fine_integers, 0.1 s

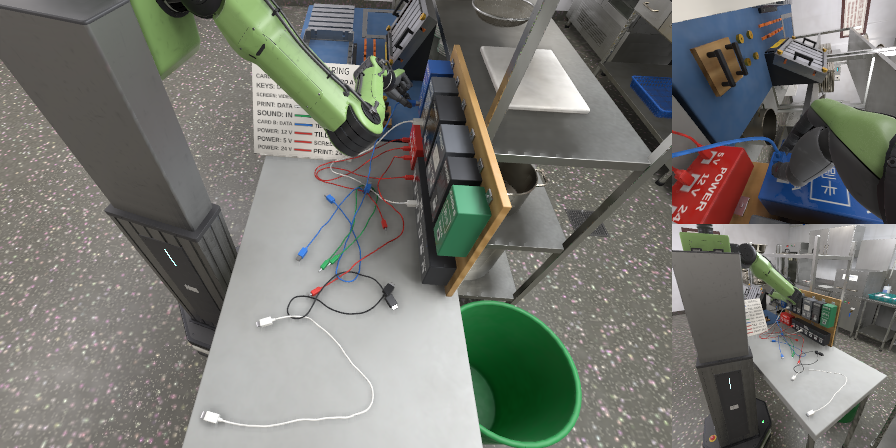R 466 -500 1024, 21 -70 -69, 97 24 4, 3, tips 16 34 124, 16 60 126, 7 45 62, -10 43 55. Base. Camera -503 -574 1628, 58 18 -79, 32 -95 2
46576,-50039,102448,15008,18835,-5958,321,1566,3436,12427,1564,6010,12577,661,4504,6196,-984,4321,5519,0,0,0

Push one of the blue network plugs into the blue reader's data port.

46748,-50537,102530,15004,18822,-5952,0,1713,4733,12009,1790,4756,12174,657,4505,6185,-986,4324,5513,5,0,-4
